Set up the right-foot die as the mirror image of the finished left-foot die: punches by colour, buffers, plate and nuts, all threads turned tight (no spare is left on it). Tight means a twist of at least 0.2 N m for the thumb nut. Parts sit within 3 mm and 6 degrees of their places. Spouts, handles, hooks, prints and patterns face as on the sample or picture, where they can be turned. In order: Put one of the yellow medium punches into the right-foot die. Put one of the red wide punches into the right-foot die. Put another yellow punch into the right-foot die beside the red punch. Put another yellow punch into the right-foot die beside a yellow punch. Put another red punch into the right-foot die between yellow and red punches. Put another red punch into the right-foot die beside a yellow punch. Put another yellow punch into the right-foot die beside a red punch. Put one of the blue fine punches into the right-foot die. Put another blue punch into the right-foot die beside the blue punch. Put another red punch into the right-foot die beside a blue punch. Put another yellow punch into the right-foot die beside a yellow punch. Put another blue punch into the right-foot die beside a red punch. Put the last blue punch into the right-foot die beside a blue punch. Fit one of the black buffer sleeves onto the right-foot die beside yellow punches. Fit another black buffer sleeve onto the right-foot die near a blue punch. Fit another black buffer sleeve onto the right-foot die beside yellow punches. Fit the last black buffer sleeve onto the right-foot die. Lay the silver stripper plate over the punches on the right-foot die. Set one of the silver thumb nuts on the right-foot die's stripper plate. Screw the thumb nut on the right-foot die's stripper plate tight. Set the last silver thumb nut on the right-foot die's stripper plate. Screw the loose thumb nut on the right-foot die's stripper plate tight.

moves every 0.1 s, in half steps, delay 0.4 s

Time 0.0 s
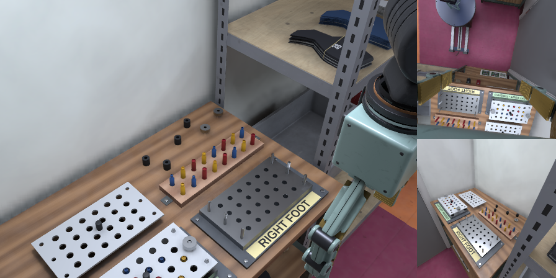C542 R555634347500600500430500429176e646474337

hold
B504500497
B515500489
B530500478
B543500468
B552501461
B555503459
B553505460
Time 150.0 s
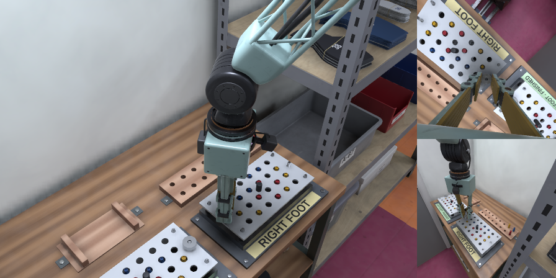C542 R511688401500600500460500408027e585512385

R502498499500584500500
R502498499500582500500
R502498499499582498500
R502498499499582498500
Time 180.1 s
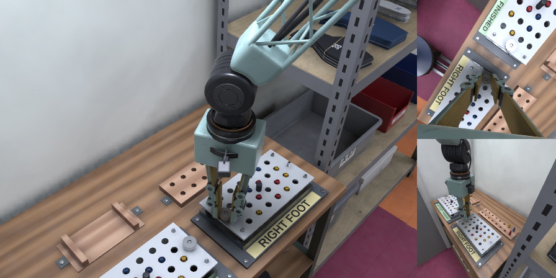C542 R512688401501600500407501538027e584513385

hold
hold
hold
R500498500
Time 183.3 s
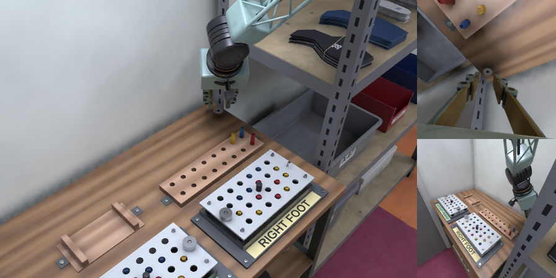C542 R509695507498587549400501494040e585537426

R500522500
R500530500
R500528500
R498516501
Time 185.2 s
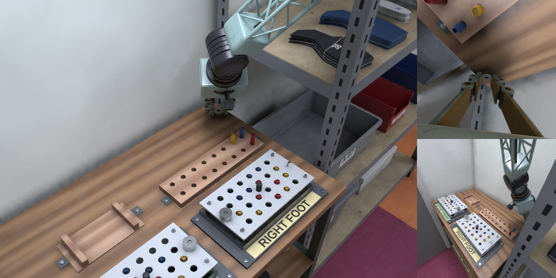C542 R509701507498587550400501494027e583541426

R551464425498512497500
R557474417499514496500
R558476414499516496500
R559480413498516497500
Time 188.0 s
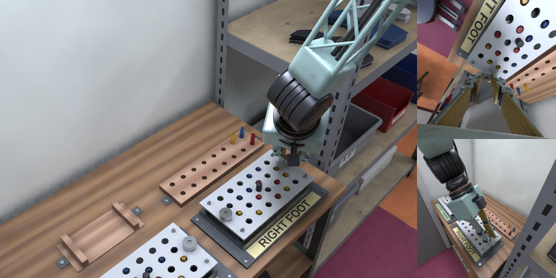C542 R552685441515587548404501528027e590505388

hold
R500500500
hold
hold
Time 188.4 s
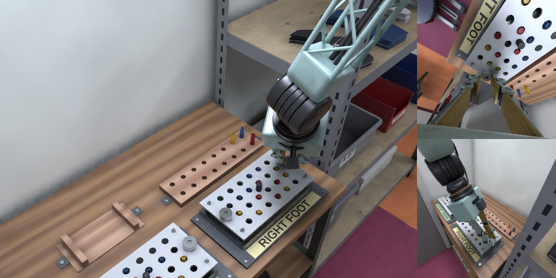C542 R552687441515587548404501528027e589507388

hold
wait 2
R500500500500500500510
hold
hold
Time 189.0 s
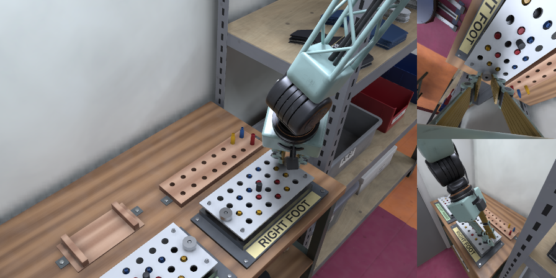C542 R552687441514587548404501528027e589507388

hold
hold
R501500502491498502500
R501500502481496505500
R504500505474494505500
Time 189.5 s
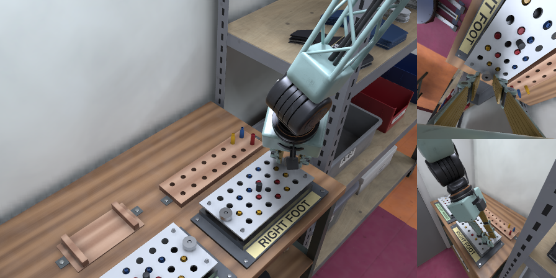C542 R552687441514587548404501528038e589507388

R501500502469492506500
R501500502468492507500
R501500502468492507500
R498500501469492509500
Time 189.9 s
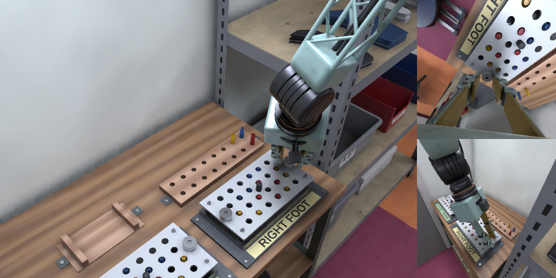C542 R553687441511593536403502525038e593504393

R500500503471492508500
R501498504471494508500
R500500503472494507500
R500500503478476504500
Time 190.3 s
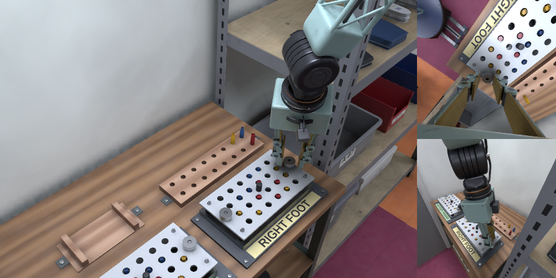C542 R553687441505598519402502519038e600500404

R498500501487446503500
R500500500496424501500
R500500500498418501500
R500500500500416500500
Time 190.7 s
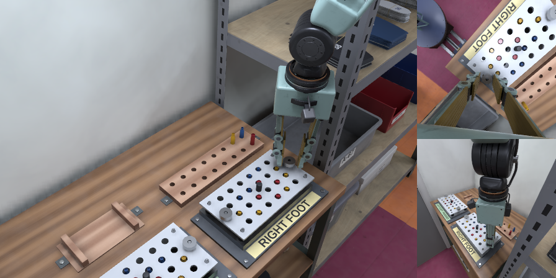C542 R553687442501600502400501509038e604500413

R501500502500416500500
R500500500500416500500
R500500500500416500500
R500500500500416500500
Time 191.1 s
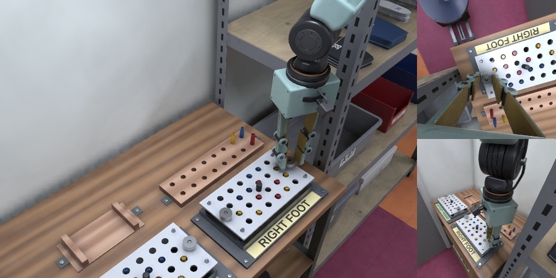C542 R553687442500600500412500453038e605500414

R500500500500416500500
R500500500500418500500
R500500500500418500500
R500500500500416500500
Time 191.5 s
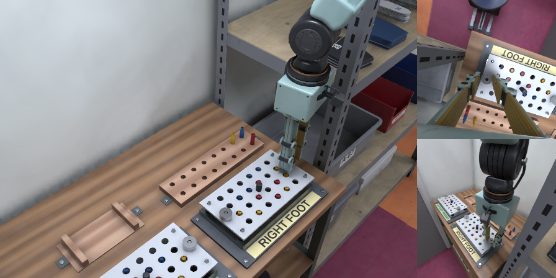C542 R553687442500600500457500410038e605500414

R500500500500416500500
R500500500500416500500
R500500500500418500500
R500500500500418500500
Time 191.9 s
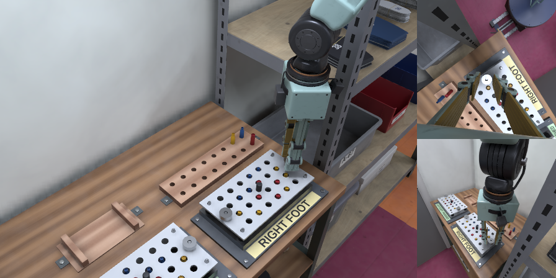C542 R553687442500600500526500403038e605500414

R500500500500418500500
R500500500500416500500
R500500500500416500500
R500500500500418500500
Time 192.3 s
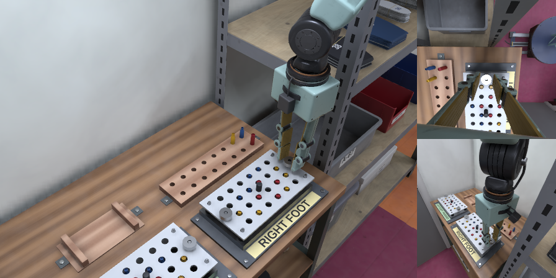C542 R553687442500600500572500431038e605500414

R500500500501420502500
R500500500501420502500
R500500500500420500500
R500500500500428500500
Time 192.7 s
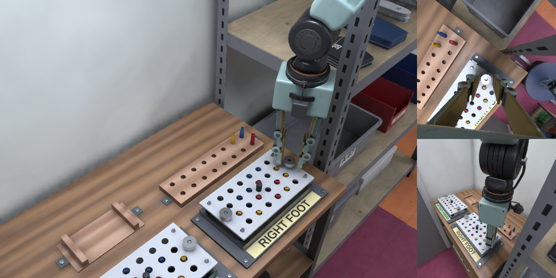C542 R553687442500600500600500494038e605500414

R500500500500458500500
hold
hold
R500502500500500500487
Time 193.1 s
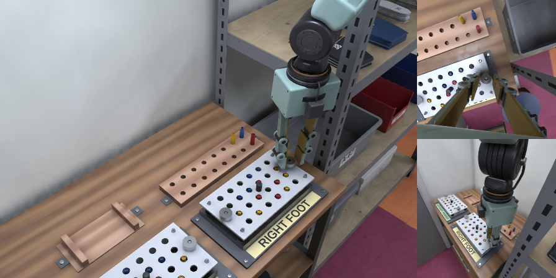C542 R553687442500600500590500543038e605500414

hold
R500500500
hold
hold
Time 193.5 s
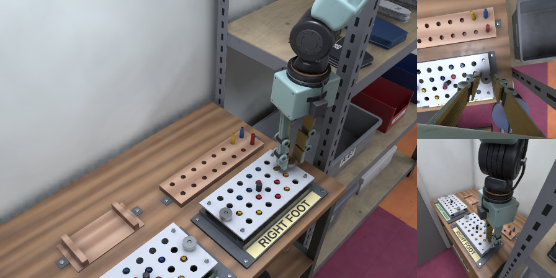C542 R553687442500600500588500548038e605500414

R502498499500500500494
hold
hold
hold
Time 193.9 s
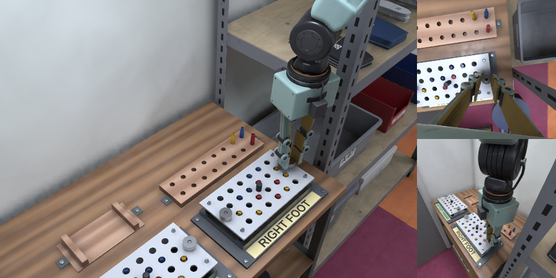C542 R552687442499600500587500548027e605500414

R503500500499510498500
R502500499499526498500
R502500499500546500500
R502500499500566500500
R502500499499578498500
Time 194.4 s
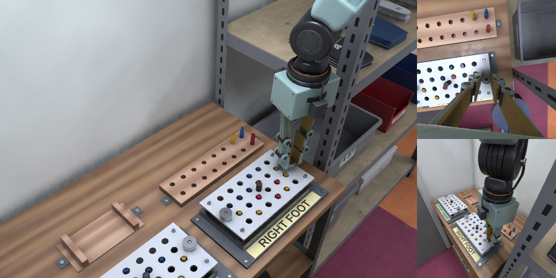C542 R552687442499600500588500548027e605500414

R502500499499582498500
R502500499500582500500
R500500500500580500500
R500500500499580498500
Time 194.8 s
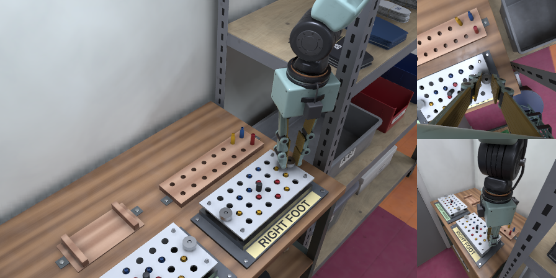C542 R552687442500600500600500503027e605500414

R500500500500582500500
R502500499500580500500
R500500500498580501500
R500500500500580500500
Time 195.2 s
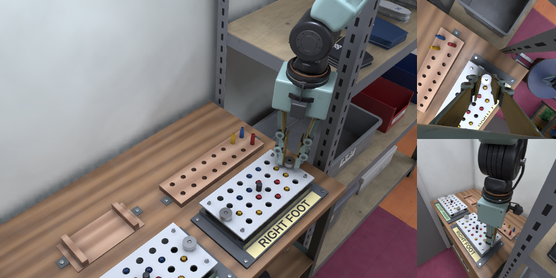C542 R552687442500600500588500452027e605500414

R500500500500580500500
R500500500500580500500
R500500500498580501500
R500500500500580500500
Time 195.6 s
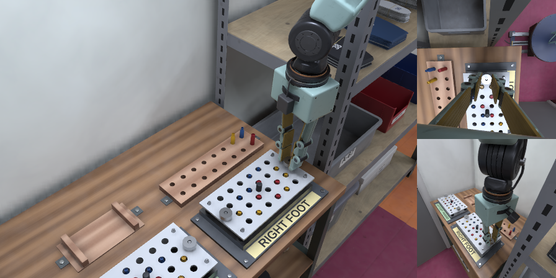C542 R553687442500600500538500408027e605500414

R500500500500580500500
R500500500498582501500
R500500500500584500500
R500500500500584500500
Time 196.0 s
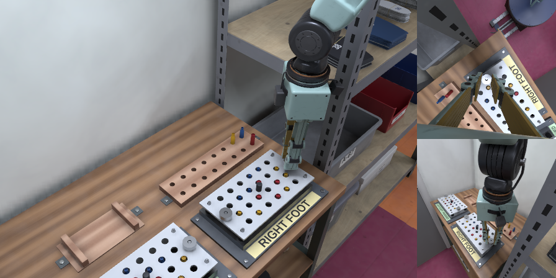C542 R552687442500600500486500401027e605500414

R500500500498582501500
R500500500498580501500
R500500500500580500500
R500500500500580500500
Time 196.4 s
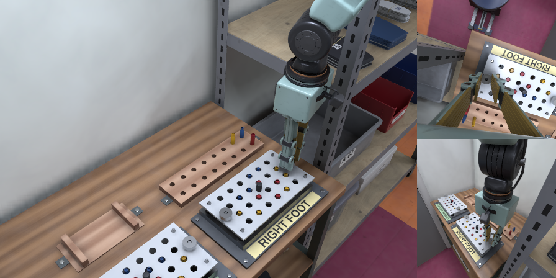C542 R552687442500600501432501427027e605500414

R500500500500580500500
R500500500500580500500
R502500499500580500500
R500500500500582500500
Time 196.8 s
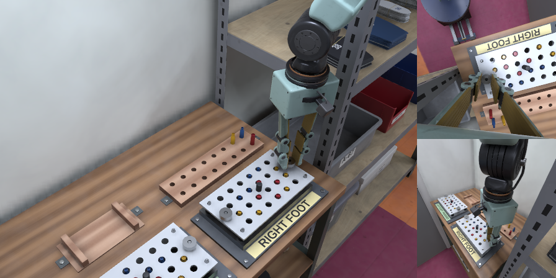C542 R552687442500600500401500487027e605500414

R502500499500580500500
R500500500500580500500
R502500499500580500500
R502500499500580500500
